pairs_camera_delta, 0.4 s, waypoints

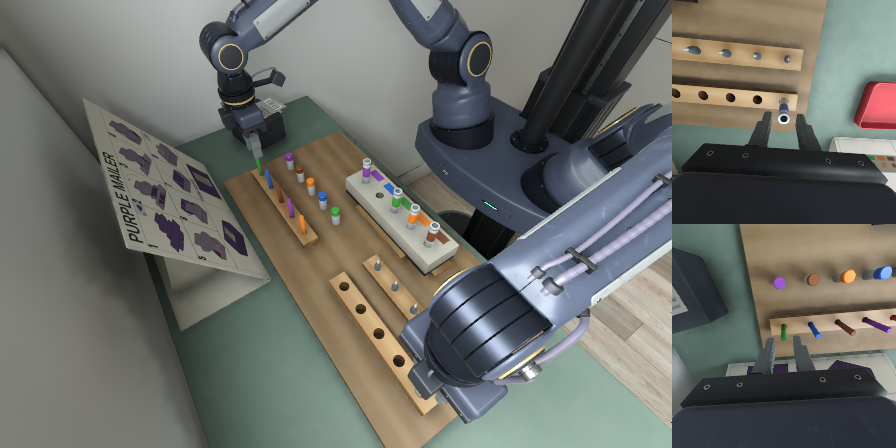R -188 -174 749, 4 60 80, 55 66 -52, 26. L 130 211 443, 4 60 80, 54 66 -52, 34. Camera 611, -4 -60 -80

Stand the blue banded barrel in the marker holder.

R: position x=+0 y=+0 z=+0 | L: position x=+1 y=+13 z=+18 rotation rx=+0.0 ry=-0.1 rz=+0.1
